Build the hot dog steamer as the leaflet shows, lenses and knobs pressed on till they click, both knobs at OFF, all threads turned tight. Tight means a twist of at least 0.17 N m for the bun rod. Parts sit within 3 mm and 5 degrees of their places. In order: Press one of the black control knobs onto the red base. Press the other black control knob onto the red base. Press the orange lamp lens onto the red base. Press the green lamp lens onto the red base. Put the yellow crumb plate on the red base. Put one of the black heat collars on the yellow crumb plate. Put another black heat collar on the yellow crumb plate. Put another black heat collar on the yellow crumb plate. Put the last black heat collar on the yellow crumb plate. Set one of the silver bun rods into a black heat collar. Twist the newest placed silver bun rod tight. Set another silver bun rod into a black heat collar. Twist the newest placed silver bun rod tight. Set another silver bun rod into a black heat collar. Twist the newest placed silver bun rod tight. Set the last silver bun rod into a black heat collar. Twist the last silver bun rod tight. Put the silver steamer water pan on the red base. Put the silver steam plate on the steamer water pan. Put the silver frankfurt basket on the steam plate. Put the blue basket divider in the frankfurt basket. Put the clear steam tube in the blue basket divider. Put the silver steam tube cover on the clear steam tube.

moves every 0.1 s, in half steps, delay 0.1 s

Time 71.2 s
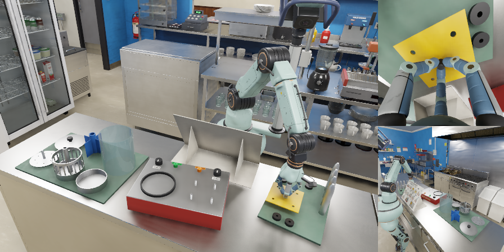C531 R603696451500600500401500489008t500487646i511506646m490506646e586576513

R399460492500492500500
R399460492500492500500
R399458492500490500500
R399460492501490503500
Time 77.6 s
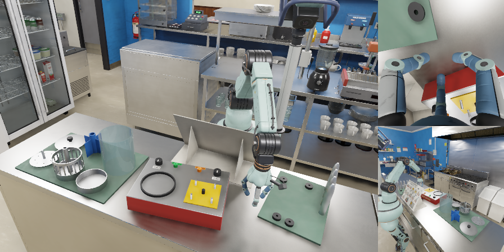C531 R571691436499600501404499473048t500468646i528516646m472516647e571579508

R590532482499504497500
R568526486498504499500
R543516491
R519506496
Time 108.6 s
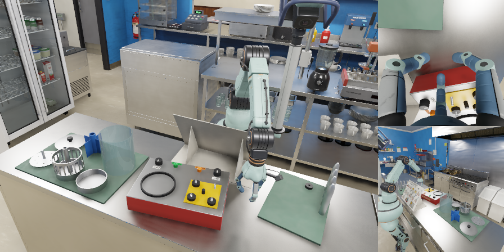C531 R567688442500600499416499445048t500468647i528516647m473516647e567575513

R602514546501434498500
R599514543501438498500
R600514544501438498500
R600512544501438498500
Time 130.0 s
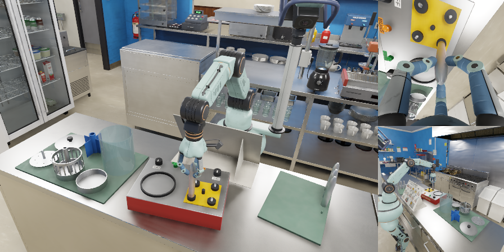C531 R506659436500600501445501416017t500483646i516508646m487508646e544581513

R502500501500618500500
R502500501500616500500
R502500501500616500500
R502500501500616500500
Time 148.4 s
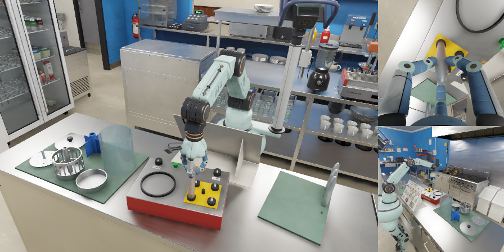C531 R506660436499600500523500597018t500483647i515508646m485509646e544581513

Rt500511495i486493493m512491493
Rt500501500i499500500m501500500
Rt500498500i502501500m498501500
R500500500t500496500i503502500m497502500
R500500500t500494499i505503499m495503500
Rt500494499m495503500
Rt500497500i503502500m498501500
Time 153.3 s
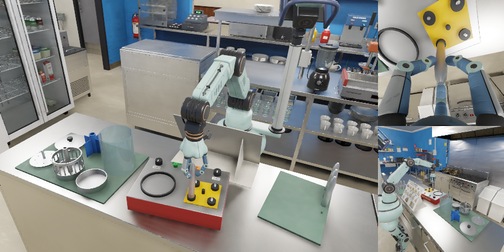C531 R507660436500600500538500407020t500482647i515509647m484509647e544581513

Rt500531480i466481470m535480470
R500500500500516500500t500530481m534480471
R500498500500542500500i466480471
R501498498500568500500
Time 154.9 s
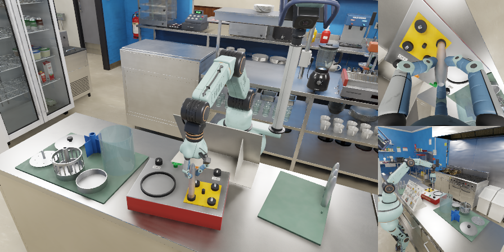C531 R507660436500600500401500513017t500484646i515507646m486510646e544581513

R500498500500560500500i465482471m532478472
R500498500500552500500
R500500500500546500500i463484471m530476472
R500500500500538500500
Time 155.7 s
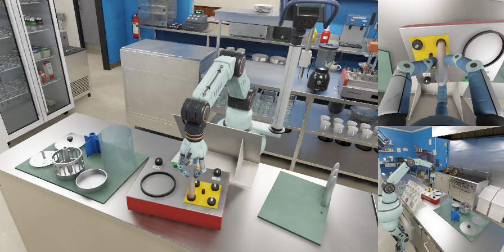C531 R507660436500600500433500575017t500484646i516506646m488511645e544581513

Ri461487470m528473472
hold
R498498499500502500500
hold
R498500499500506500500t501529482i460488470m527472472
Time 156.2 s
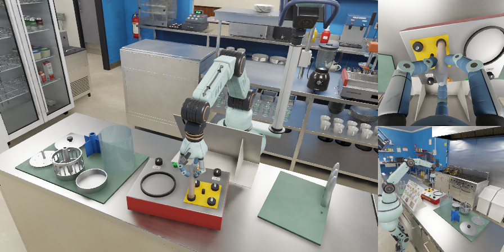C531 R507660436500600500438500579017t500484646i517506646m489511645e544581513

R498500499500514500500
R498498499500520500500
R498498499500522500500t501529482i460489470m526471472
R498500499500522500500
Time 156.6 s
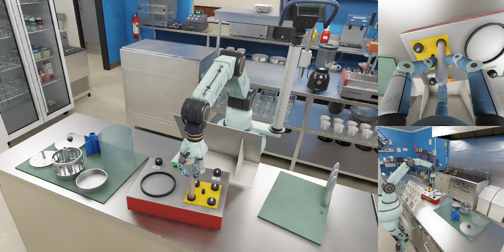C531 R507660436500600500444500583017t500484646i517506646m489511645e544581513

R498500499500520500500
R498498499500518500500t501529482i459489470m525470472
R498498499500516500500t501529482m525469472
R498500499500514500500t501529482
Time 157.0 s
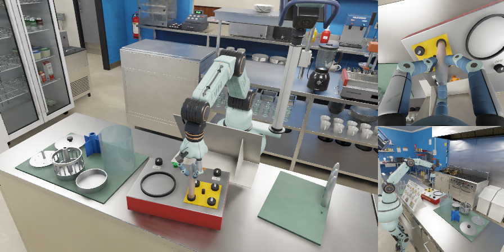C531 R507660436500600500456500590017t500484646i516506646m489511645e544581513

R498500499500510500500t501529482i459490469
R498498499500508500500t501529482m525468472
Rt502529482i458491469
Rt502529482
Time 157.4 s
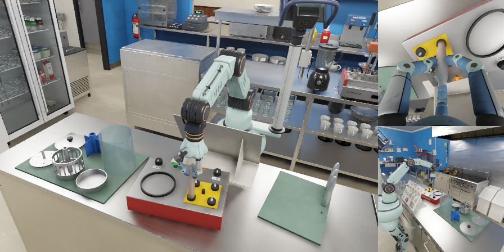C531 R507660436500600500461500592017t500484646i517506646m489511645e544581513

Rt502529482m524467471
Rt502529482
Rt501515492i475494487m517483487
Rt500501500i499500500m501500500
Rt500498500i501501500m498501500
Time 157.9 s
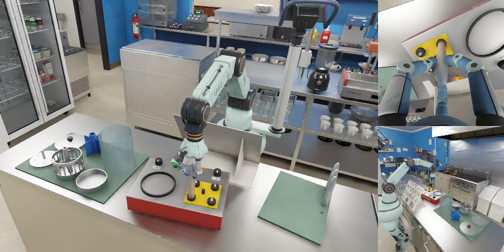C531 R507660436500600500462500592018t500484646i517506646m489512645e544581513

R497498501t500496500i503502500m496501500
R499490502t500491500i507506500m491502500
R502474501t500490500i506506500m489502500
R502456501t500493500i504505500m492501500
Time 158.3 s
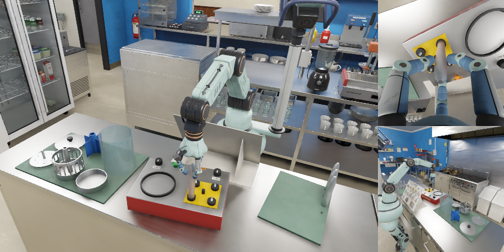C531 R506659436500600500463500593031t500476646i522510646m482514646e544580513

R500442500t500498500
R504442501
R516452501502498501500
R539466503502494501500
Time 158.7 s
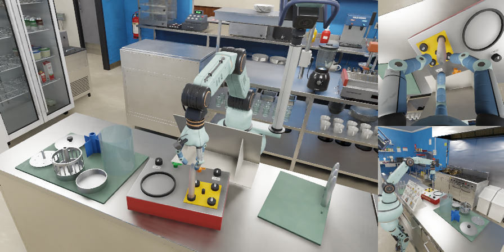C531 R507647436500600500463500593040t500472646i524513646m476515646e545579515

R568476507500490500500
R590486511500488500500
R603498512500486500500
R605508509501484498500
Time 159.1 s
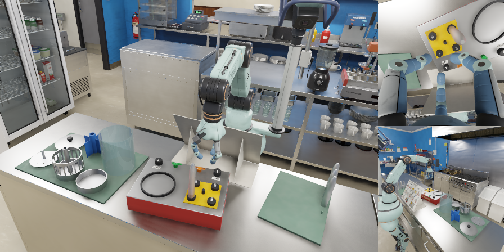C531 R523643438499600500456500590040t500472646i524513646m476515646e552573519

R605514509501484498500
R604518508501484498500
R607520510500484500500
R605520509498484499500
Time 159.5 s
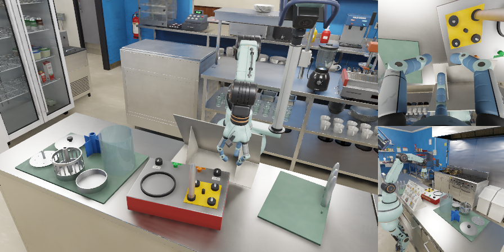C531 R546646440499600500445499583040t500472646i524513646m476515646e561568524

R605518509499484497500
R605518509501484498500
R604520508501486498500
R605522509501486498500
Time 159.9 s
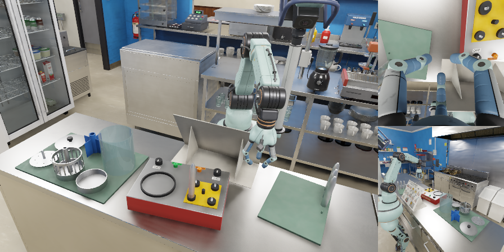C531 R569650442499600500435499576040t500472646i524513646m476515646e569565526

R603520510500484500500
R603520510498484499500
R605522509499484497500
R604522508501486498500
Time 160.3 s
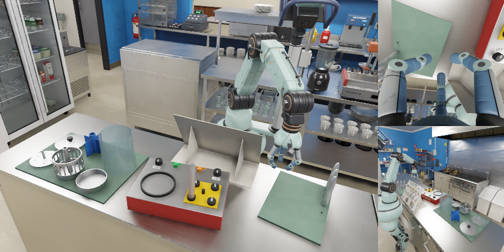C531 R592655444499600500427500568040t500472646i524513646m476515646e577565526

R607520510500484500500
R605520509500484500500
R605520509499484497500
R604520508499486497500
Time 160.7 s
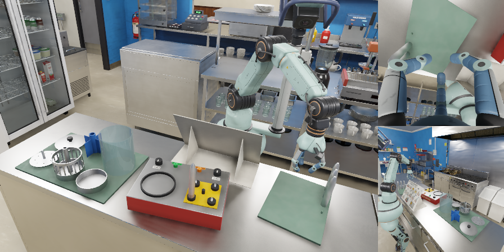C531 R615659446499600500419499559040t500472646i525513646m476515646e585568524

R605522509501486498500
R603522510501484498500
R596518508498484499500
R580514507498488499500
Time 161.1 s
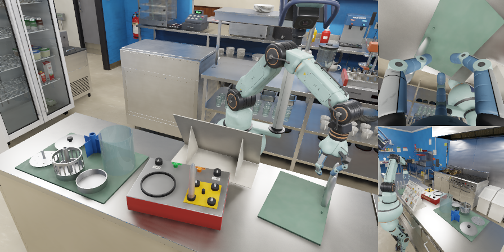C531 R637664448499600500413499549040t500472646i525513646m476515646e596573520

R557512505501492498500
R532508503501496498500
hold
hold
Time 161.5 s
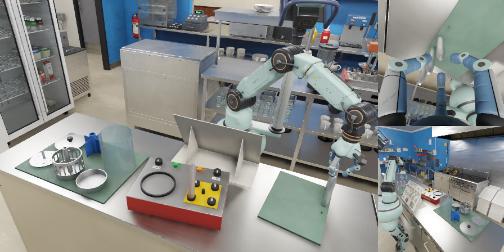C531 R649666449500600500411500545040t500472646i525513646m476515646e603576518

hold
hold
R500512500
R500526500
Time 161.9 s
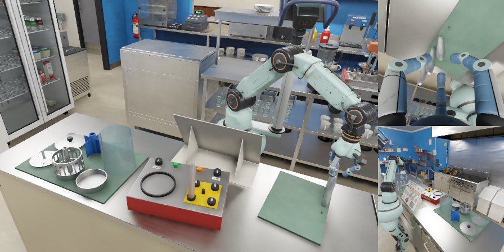C531 R648666449500600500411500545040t500472646i525513646m476515646e602576518

R501540498
R501546498
R500548500
R500542500
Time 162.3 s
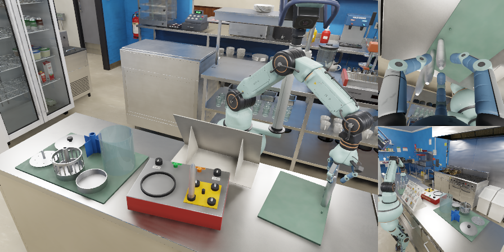C531 R648675449500600501411500545040t500472646i525513646m476515646e604579516

R500534500
R500528500
R500518500
hold
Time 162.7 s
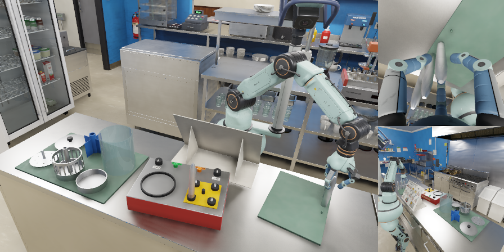C531 R648682449500600501411500545040t500472646i525513646m476515646e605581514

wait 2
Rt500505500i496498500m503498500
hold
Rt500505500i496498500m503498501
Rt500505500i496498500m503498501
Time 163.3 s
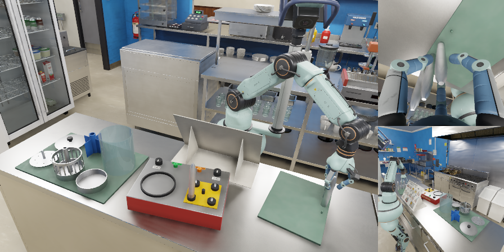C531 R648682449500600500411500545034t500476646i522512646m478513646e605581514

Rt500505500i496498500m503498500
Rt500505500i496498500m504497500
Rt500505500i496498500m504497500
Rt500505500i496498500m504497500
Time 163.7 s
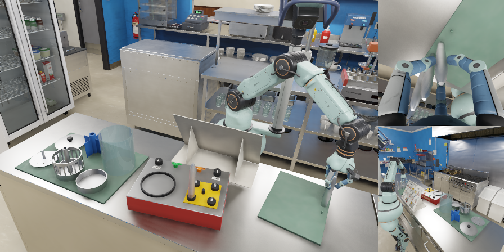C531 R648682449500600500411500545024t500482646i518510646m481511647e605581514

Rt500501500i499500500m501499500
Rt500508496i490494494m511494494
Rt500515491i480488487m521488487
Rt500521488i474485482m526485482
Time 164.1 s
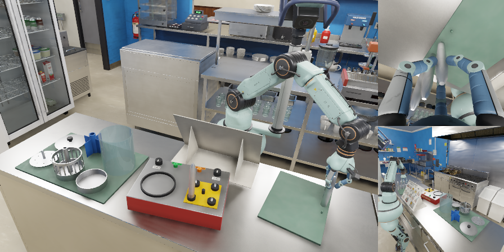C531 R648682449500600500411500545020t500484647i516509647m483510647e605581514

R500488500t500519489i475486483
R500470500
R497460501500496500500
R493460503500494500500
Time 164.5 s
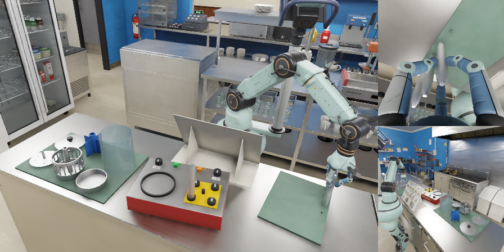C531 R649680449500600500411500545017t500486646i515508646m484509646e604580515

R477466501500480500500
R453474502500456500500
R427480504500432500500
R407478504500414500500
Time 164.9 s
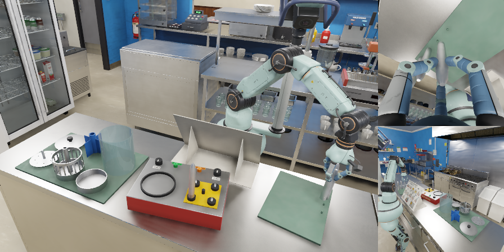C531 R643673449500600500404500529017t500486646i515508646m484509646e601576518

R397478505500404500500
R395478505500402500500
R393478504500398500500
R395478505501400503500
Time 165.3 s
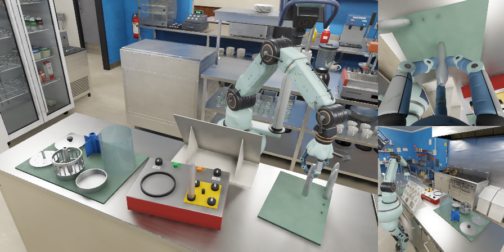C531 R622668450501600500407501462017t500486646i515508646m484509646e589569523

R396480507501400503500
R397480505500400500500
R396480504500400500500
R393478504501398503500
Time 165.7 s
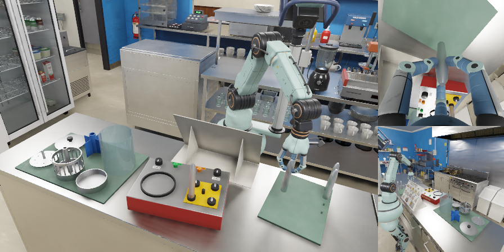C531 R600664451501600500458500409017t500486646i515508646m484509646e580564528

R395480505501400503500
R395480505500400500500
R397480505500400500500m526487484
R397478505499400502500
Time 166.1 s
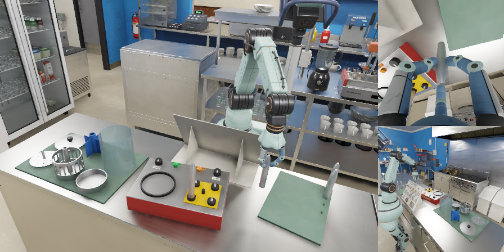C531 R576659452501600500531500405017t500486646i515508646m484509646e572562532

R397478505501400503500
R397480505501400503500
R396480504499400502500
R396480504500402500500
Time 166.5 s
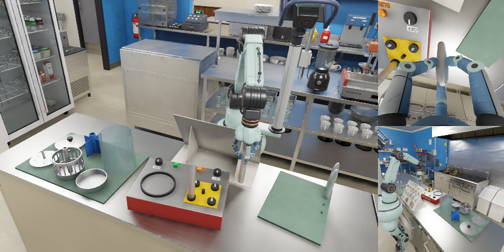C531 R554655453500600500587500451017t500486646i515508646m484509646e565562534

R393480504499398502500
R396482504499400502500
R400480504501404503500
R403482504501406503500
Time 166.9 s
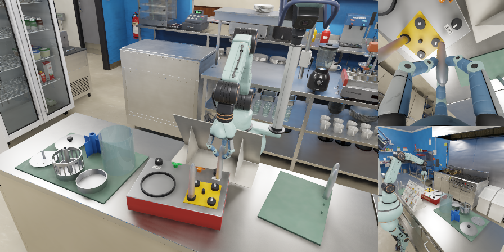C531 R531651454501600500598499522017t500486646i515508646m484509646e558563533

R420484503500422500500
R444488503500444500500
R467492502499466502500
hold
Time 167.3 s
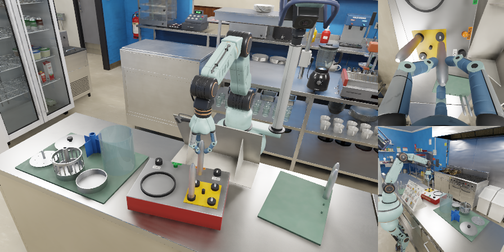C531 R513648455501600500570499572017t500486646i515508646m484509646e552566531

hold
hold
hold
R498516499
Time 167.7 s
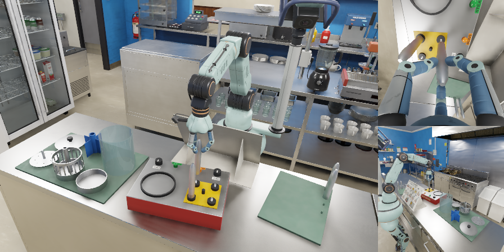C531 R512647455500600500565500576017t500486646i515508646m484509646e551566531

R497532498501500498500
R498540496
R498538496
R500530500
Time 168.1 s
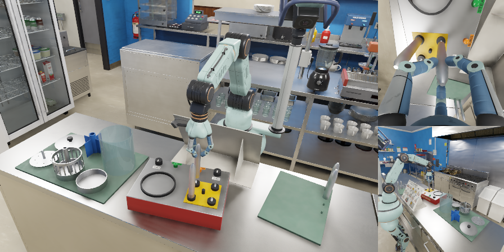C531 R511653455501600501565499576017t500486646i515508646m484509646e550567529

R499520502
R500514500
R500514500
hold
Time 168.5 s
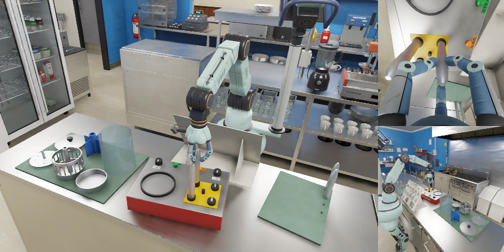C531 R511658455501600501565499576017t500486646i515508646m484509646e549568528

R501504498
R501504498
hold
R501504498500504500500i474487484
R501504498500534500500
R500504500501566498500
